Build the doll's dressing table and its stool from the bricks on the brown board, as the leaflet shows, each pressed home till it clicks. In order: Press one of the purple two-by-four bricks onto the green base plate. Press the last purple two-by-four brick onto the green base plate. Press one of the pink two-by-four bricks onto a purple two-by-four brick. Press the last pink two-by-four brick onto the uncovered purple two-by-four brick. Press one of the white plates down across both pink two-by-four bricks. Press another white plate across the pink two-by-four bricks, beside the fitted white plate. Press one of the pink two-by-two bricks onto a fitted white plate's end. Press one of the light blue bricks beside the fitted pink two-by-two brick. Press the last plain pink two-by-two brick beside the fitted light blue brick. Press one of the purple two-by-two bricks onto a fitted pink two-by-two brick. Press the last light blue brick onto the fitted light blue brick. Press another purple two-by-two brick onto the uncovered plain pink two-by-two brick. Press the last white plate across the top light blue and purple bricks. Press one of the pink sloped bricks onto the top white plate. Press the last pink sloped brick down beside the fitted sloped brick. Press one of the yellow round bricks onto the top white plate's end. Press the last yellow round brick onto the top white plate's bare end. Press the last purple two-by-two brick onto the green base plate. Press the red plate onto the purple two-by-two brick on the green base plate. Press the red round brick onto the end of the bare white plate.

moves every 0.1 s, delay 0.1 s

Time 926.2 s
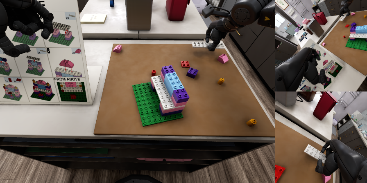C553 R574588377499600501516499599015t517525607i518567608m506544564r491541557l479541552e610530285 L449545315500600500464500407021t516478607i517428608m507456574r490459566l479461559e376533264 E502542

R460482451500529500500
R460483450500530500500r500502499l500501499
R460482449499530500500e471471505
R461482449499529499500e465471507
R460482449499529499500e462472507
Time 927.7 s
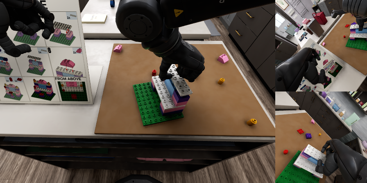C553 R528574319502600500597498522015t517525607i518567608m506545563r490543556l478542551e571499286 L449546315500600500464500407021t516478607i517428608m507456574r490459566l479461559e376533264 E502542

hold
hold
hold
R501501499502500501500
R502502499503500502500
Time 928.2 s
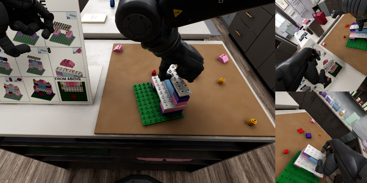C553 R528574319501600500597499522015t517525607i518567608m506545563r490543556l478542551e571499286 L449546315500600500464500407021t516478607i517428608m507456574r490459566l479461559e376533264 E502542

R502504499503500501500
R502504499
R501504499
R501505499
hold
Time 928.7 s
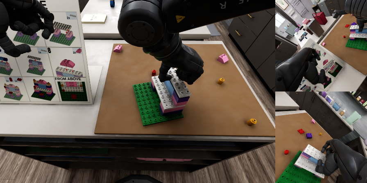C553 R528576319500600503597499522015t517526606i518567608m506545563r490543556l478542551e571500286 L449546315500600500464500407021t516478607i517428608m507456574r490459566l479461559e376533264 E502542

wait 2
R501501499
R501499499
R501498499501499500500
hold
R501499499501499500500t502512496i501488495
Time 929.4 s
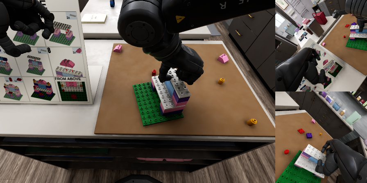C553 R528576318500600503597499522015t517526607i518567608m506545563r490543556l478542551e571499286 L449546315500600500464500407021t516478607i517428608m507456574r490459566l479461559e376533264 E502542

hold
R501501499
R501502499
R501504499
R501505499
R501505499500500500500
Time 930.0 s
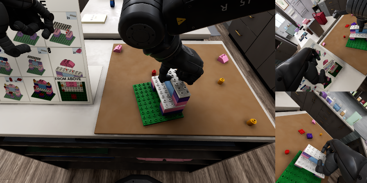C553 R528576319500600504597499524015t517526607i518568608m506545563r490543556l478542551e571500286 L449546315500600500464500407021t516478607i517428608m507456574r490459566l479461559e376533264 E502542

hold
R501505499
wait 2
R501503499t501506498i501494498
R501501499t500500501i500499500
R501500499t500499500i500501500
R501499499t500498500i500502500
Rt500498500
R501497499i500502500m500500501
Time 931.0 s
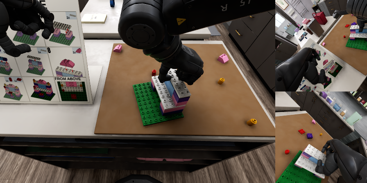C553 R528576319500600504597499524017t517524606i518569608m506545563r490543556l478542551e571500286 L449546315500600500464500407021t516478607i517428608m507456574r490459566l479461559e376533264 E502542

R501493499m500499505r500499502l500499501
R501488499m500500506r500498506l500499504
R501489499i499500500m500500506r500498505l500498504
R500493499t500503500i500497500m500500507r500498508l501498508
R500498501t500505500i500495500r500499506
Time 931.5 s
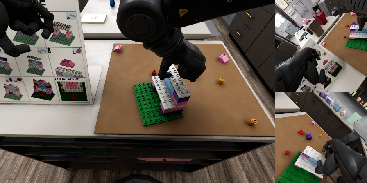C553 R528573319500600504597499524019t517523607i517570608m506544570r490541561l478540555e572498285 L449545315500600500464500407021t516478607i517428608m507456574r490459566l479461559e376533264 E502542

R500500504499500500500l501499504
R500501506498500501500t500503500i500495500
R499500507497500501500t500502500i500495500
R499499506497500500500i501495500
R500499504498500500500t500502500i500495500
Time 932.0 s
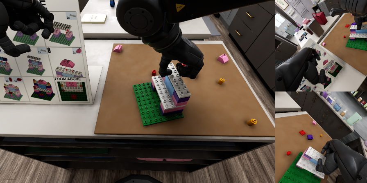C553 R528573321500600501597500523009t517529607i518563608m506544574r490540566l479539560e571500286 L449546315500600500464500407021t516478607i517428608m507456574r490459566l479461559e376533264 E502542

R500500502t500503500i500495500
R501501500t500504500i500495500
R501502499t500504500i501495500
R501504499t500504500i500495500e497499500
R501509499t500503500i501495500
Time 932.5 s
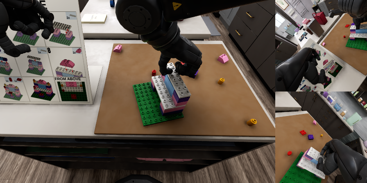C553 R527573322500600500597500524001t517533607i519556608m506544574r490540566l479539560e571501287 L449546315500600500464500407021t516478607i517428608m507456574r490459566l479461559e376533264 E502542

R501514499t500503500i500496500
R500518498t500503499i500497500
R500520498t500503500
R500519498
hold
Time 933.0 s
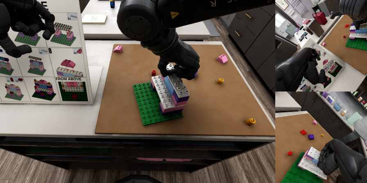C553 R527576323500600502597500523000t518538604i520551604m506544574r490540566l479539560e570501288 L449546316500600501464501407021t516478607i517428608m507456574r490459566l479461559e376534265 E502542

hold
R501508499498499500500
R501500499499500500500t499496503i498510505
R501495499500500500500i498511505
R501491499t499495503i498513505
R501490498t500497501i499509503
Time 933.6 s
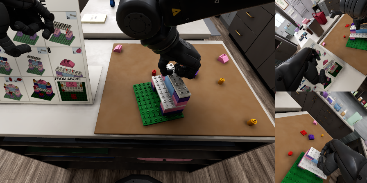C553 R527574322500600502597500523001t517535606i518558608m506544574r490540566l479539560e570500287 L449546315500600500464500407021t516478607i517428608m507456574r490459566l479461559e376533264 E502542

R501491496t500503500i500498500
R503495489499500500500t500506499i500494499
R505498482498500500500
R506502479t500502500i501494499
R505507481498500500500i501494499e504497496
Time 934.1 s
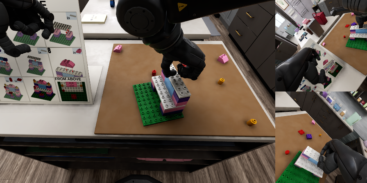C553 R528572318500600501597500523000t517539606i518558609m506544574r490540566l479539560e572499285 L449546315500600500464500407021t516478607i517428608m507456574r490459566l479461559e376533264 E502542

R504514488i501494499
R502518495t500501500
R500519498t500504500
R500522499t501503501
R501521499
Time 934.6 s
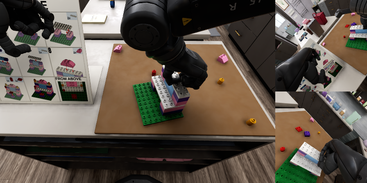C553 R529576315500600501597500523000t517540605i520552605m506544574r490540566l479539560e573499286 L449546315500600501464501407021t516478607i517428608m507456574r490459566l479461559e376534265 E502542

R501520499
Rt500501502
hold
Rt501500501i500500502r500500499
R501514499498499500500t502509496i501493498m500500498r500500497l500500498
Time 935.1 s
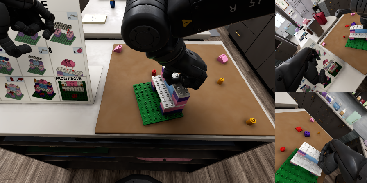C553 R529576315500600502597499523000t517540604i520552604m506544574r490540566l479539560e573499286 L449546316500600501464501407021t516478607i517428608m507456574r490459566l479461559e376534265 E502542

R501504499499499500500t503517490i503486492m500500497
R500496499500500500500t503515493i502488495
R500492499t501507498i500495499m500499500r500500501
R499485501500499501500t501494503i499507502m500500502r500500502l500500501
R496475505500497501500t500484502i498516502l500500502
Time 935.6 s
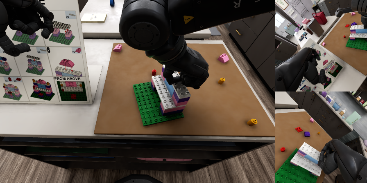C553 R529574314500600502597499523000t517542604i519552605m506543572r490540564l479539558e573498284 L449545315500600500464500407021t516478607i517428608m507456574r490459566l479461559e376533264 E502542

R489473516502492501500t499481502i498519502m500500502e493493495
R477479532503486501500t499486501i498514501e485498502
R469490544504480501500t499493500r500500501e480506510
R465498550505478502500e480512516
R465502550505477503500e482514516
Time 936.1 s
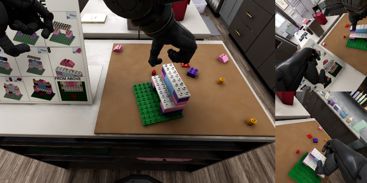C553 R520565327498600505591500542020t517523607i517572607m506543574r490540566l478539560e569497284 L449545315500600500464500407021t516478607i517428608m507456574r490459566l479461559e376533264 E502542

R465503549505477504500
R465504549505476504500
R465504551505477504500
R465504551505477504500
R465504551504477505500
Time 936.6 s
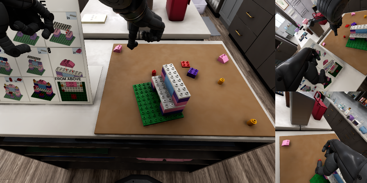C553 R502567352490599509569500573021t517522606i517572607m506543574r490540566l478539560e560505292 L449546315500600500464500407021t516478607i517428608m507456574r490459566l479461559e376533264 E502542

R465503550504477505500
R465504550504477505500e481537520
R466509549504478505500e482548522
R469520547503479505500e480559522
R475532538502483505500e480559518
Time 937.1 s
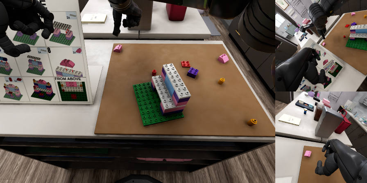C553 R484570375480598508538501593021t517522606i517572607m506543574r490540566l478539560e551521301 L449546315500600500464500407021t516478607i517428608m507456574r490459566l479461559e376533264 E502542

R483544526502488504500e486555514
R491544514502493503500e494543509
R497537505e499530506
R500522500
R501511498
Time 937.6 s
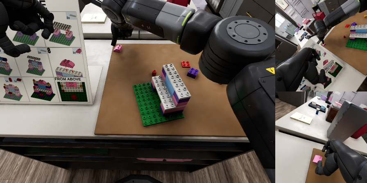C553 R478588385475597506523500597021t517522606i517572607m506543574r490540566l478539560e546543306 L449545315500600500464500407021t516478607i517428608m507456574r490459566l479461559e376533264 E502542

R501502499
hold
hold
R502504499500501499500
R502509499499502499500
R502513499
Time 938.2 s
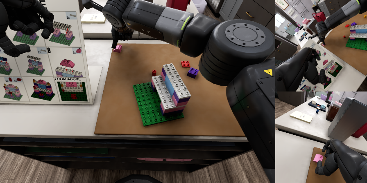C553 R478590385475597506523500597021t517522606i517572607m506543574r490540566l478539560e546545307 L449545315500600500464500407021t516478607i517428608m507456574r490459566l479461559e376533264 E502542

R501513499
R501509499t500503499i500497499m500500499r500500499l500500499
R501505499t500501500i500498500m499500500r500501500l501500500
Rt500503499i500497499m500500499r500500499l501500499
Rt500500501i500500501m500500501r500500501l501500500
